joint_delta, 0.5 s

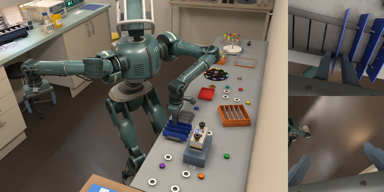R joints 121 27 69 110 62 86 40, 57 -589 192, 0 0 -100, 0 -100 0, 110. L joints 98 7 -103 92 98 -78 114, 413 -40 41, 0 0 -100, 51 -86 0, 22. Torso joints 344. Base. Camera 1226 -757 915, -70 46 -55, 57 82 -5

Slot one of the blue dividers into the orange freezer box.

L500500500500500500500478 B500500500
